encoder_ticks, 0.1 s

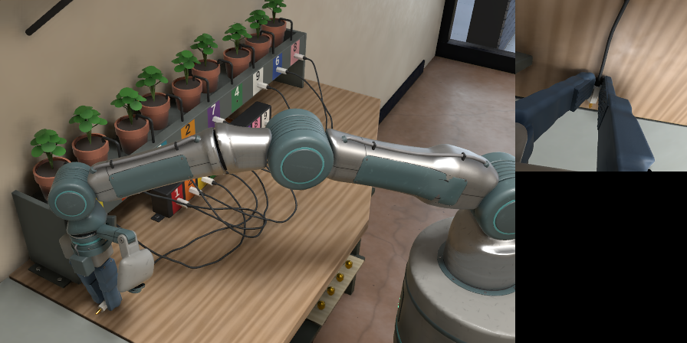R joints -35 66 39 4 82 -56, 615 439 12, -14 -1 -99, -99 -2 14, 11. Torso joints 60. Base. Camera -8 1009 886, 39 -71 -58, -87 -49 1
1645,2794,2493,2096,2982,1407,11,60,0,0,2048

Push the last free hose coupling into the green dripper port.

1643,2798,2489,2101,2984,1408,0,60,0,0,2048
